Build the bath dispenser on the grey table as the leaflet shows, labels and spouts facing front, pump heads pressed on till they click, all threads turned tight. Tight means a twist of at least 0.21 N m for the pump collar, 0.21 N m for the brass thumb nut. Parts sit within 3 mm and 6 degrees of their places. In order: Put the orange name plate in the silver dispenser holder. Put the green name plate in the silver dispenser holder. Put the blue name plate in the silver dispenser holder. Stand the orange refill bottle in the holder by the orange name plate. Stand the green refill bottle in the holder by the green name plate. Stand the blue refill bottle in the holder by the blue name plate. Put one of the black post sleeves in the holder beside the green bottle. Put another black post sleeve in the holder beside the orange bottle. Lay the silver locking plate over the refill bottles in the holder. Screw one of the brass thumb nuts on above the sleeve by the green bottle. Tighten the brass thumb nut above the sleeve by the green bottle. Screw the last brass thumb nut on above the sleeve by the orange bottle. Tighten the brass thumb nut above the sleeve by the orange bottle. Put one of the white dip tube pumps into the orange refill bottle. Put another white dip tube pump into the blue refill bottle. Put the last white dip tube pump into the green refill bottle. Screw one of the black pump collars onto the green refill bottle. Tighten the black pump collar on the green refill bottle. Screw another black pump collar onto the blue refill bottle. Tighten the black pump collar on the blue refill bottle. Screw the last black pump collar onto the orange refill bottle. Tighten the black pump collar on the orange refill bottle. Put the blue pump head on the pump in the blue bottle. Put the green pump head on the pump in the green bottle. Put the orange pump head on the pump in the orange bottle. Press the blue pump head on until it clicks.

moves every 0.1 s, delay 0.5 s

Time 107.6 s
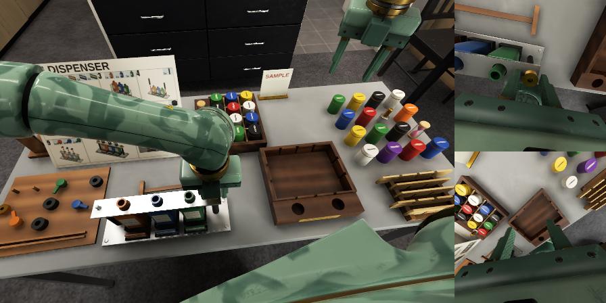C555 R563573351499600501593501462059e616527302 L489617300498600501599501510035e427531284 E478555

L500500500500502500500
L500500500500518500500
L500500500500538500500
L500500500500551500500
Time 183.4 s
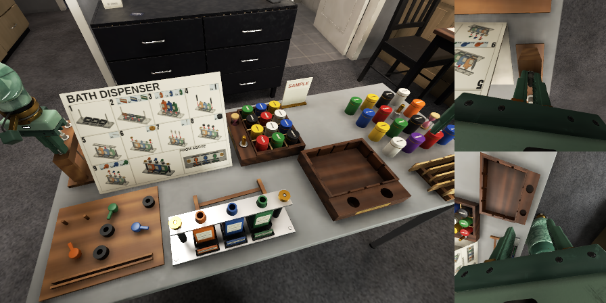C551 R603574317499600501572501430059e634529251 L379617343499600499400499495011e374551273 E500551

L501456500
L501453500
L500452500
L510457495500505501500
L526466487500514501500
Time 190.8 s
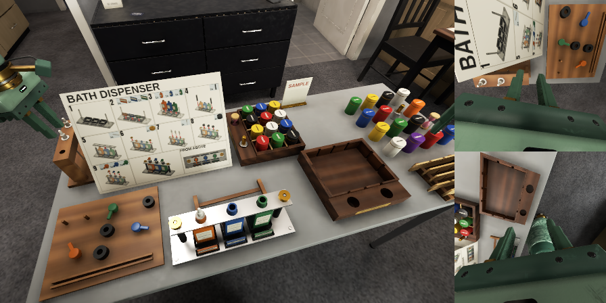C551 R603574317499600501572501430059e634529251 L390594341514599501514499401026e371537270 E500551

hold
hold
hold
hold
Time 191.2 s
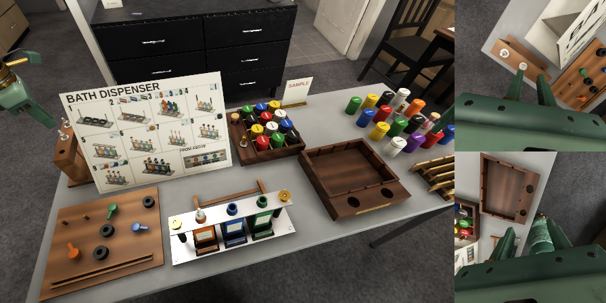C551 R603574317499600501572501430059e634529251 L376601354512599510570499428026e377539277 E500551

hold
hold
L501500500
hold
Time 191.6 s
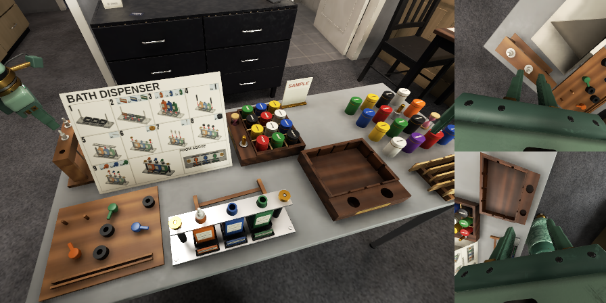C551 R603574317499600501572501430059e634529251 L375604356511599512574500433026e378540279 E500551

hold
L500499499
L500501499
L500508500
L499517501
L499521501
L500522499
L500519499
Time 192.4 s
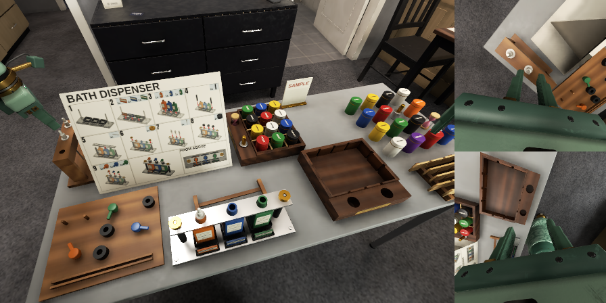C551 R603574317499600501572501430059e634529251 L375604356511599512574500432026e378540279 E500551

L500515499
L500509500
L500503500
hold
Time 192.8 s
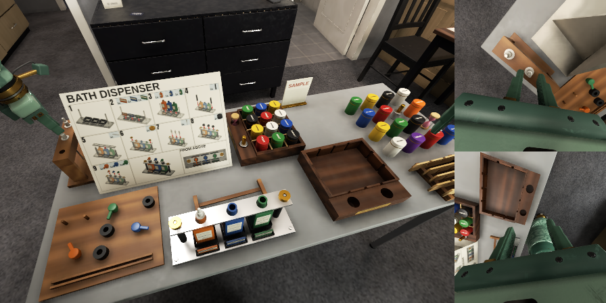C551 R603574317499600501572501430059e634529251 L375610356511599511574500432026e379543280 E500551

hold
hold
hold
hold
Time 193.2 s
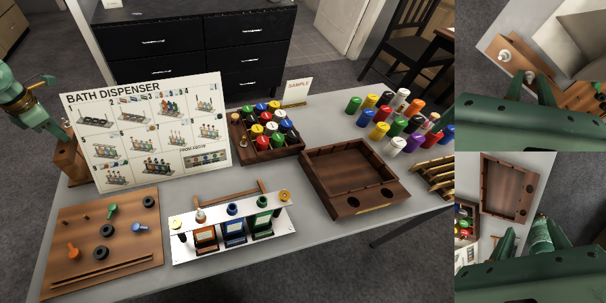C551 R603574317499600501572501430059e634529251 L375617356511599512574500432026e380546280 E500551

L499499499
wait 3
L500500500500500500474
hold
hold
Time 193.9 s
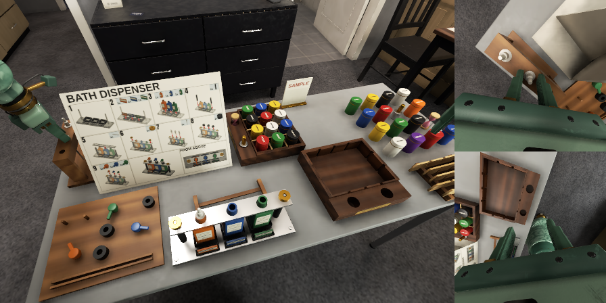C551 R603574317499600501572501430059e634529251 L375617356511599512574500432026e380546280 E500551

hold
L500492500
L500479500
L500466500
L501458499e495480495
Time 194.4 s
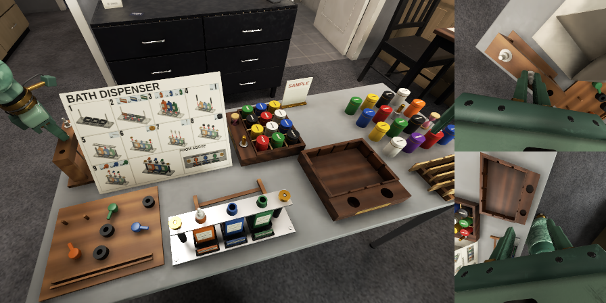C551 R603574317499600501572501430059e634529251 L375617356511599512574500432011e380546280 E500551

L501455500e497479496
L500454500e499479498
L502453499500501500500e499480498
L504450497500502500500e500478499
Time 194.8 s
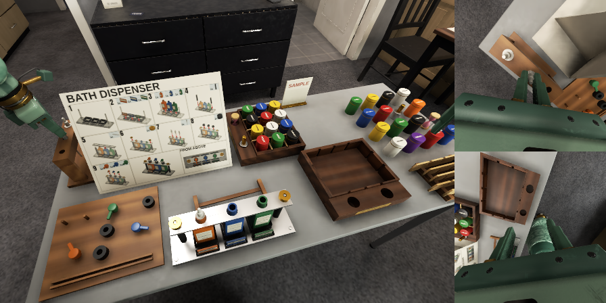C551 R603574317499600501572501430059e634529251 L375611356511599512574500433011e379545280 E500551

L513452489500506500500
L529458477499512500500
L541469467499516500500
L548479463499519499500
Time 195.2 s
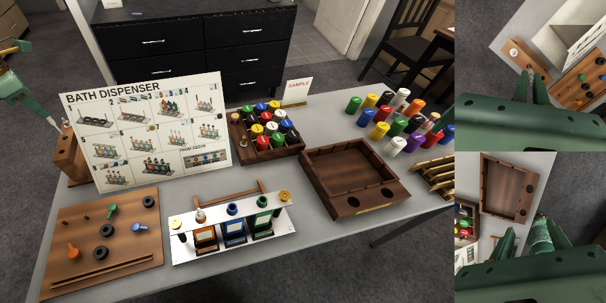C551 R603574317499600501572501430059e634529251 L375593356511599512574500432011e377536278 E500551

L552487462499521499500
L554492463498522499500
L556496464498522500500
L557498465499522500500
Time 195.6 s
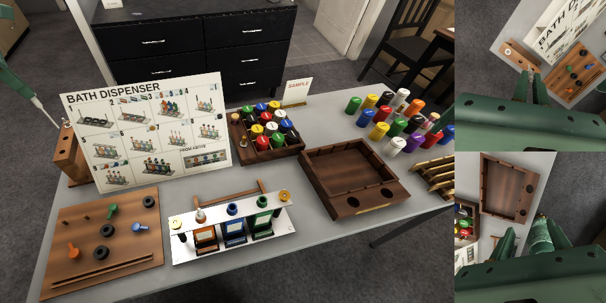C551 R603574317499600501572501430059e634529251 L383574350511599511565501424011e375529274 E500551

L558500466499522499500
L558502468499522499500e509493511
L559504470499522499500
L560505472499523499500
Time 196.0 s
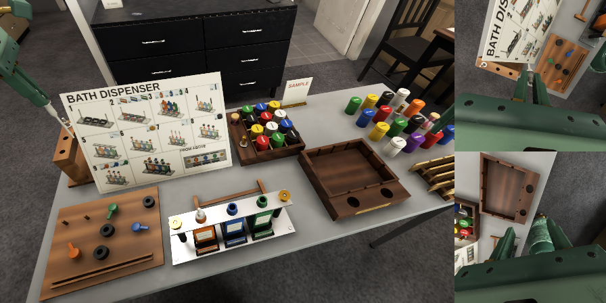C551 R603574317499600501572501430059e634529251 L405569336514599507540501408011e371527266 E500551

L560506473499523499500
L561507475499522499500
L562509477499522499500
L562509479500522499500
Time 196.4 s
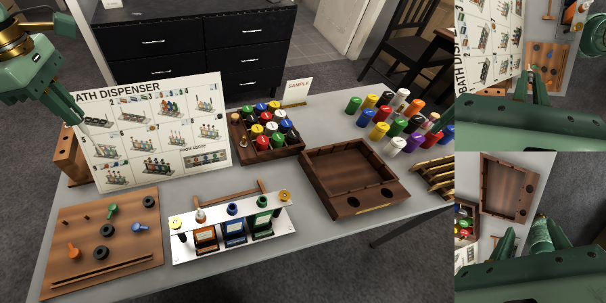C551 R603574317499600501572501430059e634528251 L429569323515599502510501401011e372525268 E500551

L562510480500521499500
L562511482500521499500
L562512484500521499500
L562514486500521498500
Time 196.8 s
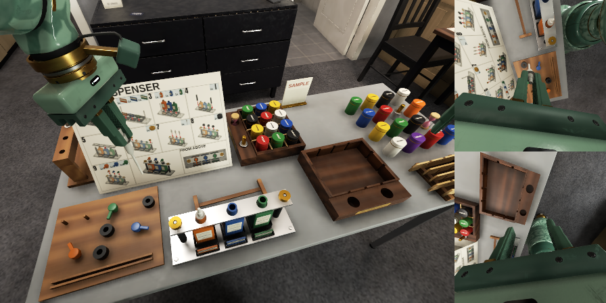C551 R603574317499600501572501430059e634529251 L454572313514599496478500402011e381522280 E500551

L554515489500518498500
L541514491500513499500
L525510494500508499500
L512505497
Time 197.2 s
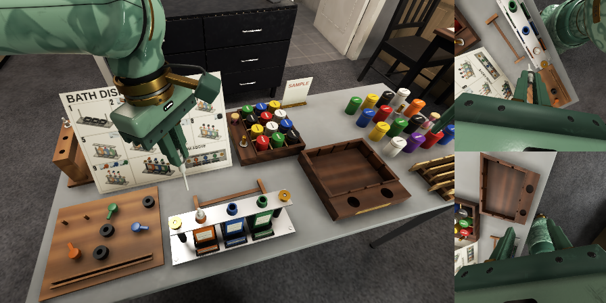C551 R603574317499600501572501430059e634529251 L479576306512599492450499414011e399522295 E500551

hold
hold
hold
L498509500499500499500
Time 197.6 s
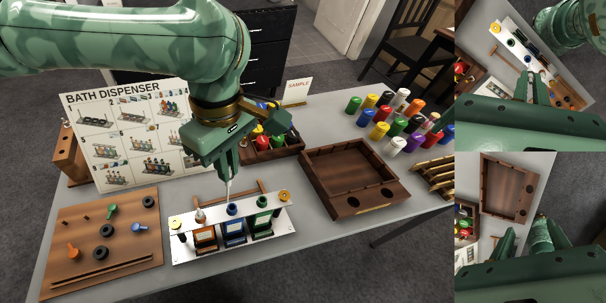C551 R603574317499600501572501430059e634529251 L499582302509599490431499427011e420526304 E500551

L496518500
L497527500499500499500
L499532500
L500536500
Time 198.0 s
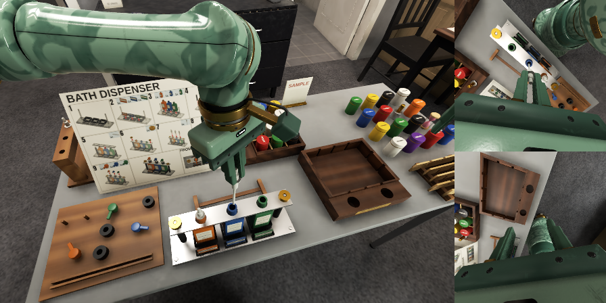C551 R603574317499600501572501430059e634529251 L501583302510599489430500428011e423527305 E500551

L500535500
L499530500
L500523499
L500519499
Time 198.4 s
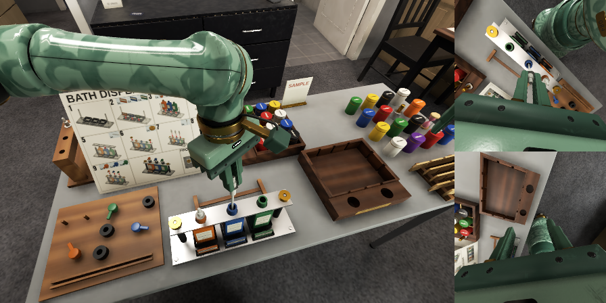C551 R603574317499600501572501430059e634529251 L500591303511599488430499429011e422533305 E500551

L500516499
L500513500
L500511500
hold
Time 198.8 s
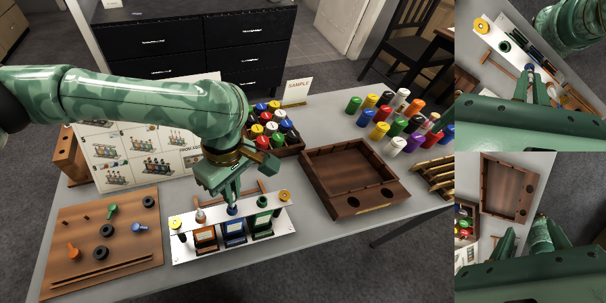C551 R603574317499600501572501430059e634529251 L500605303511599488430499429011e422543305 E500551

hold
hold
L499500500500500500515
hold
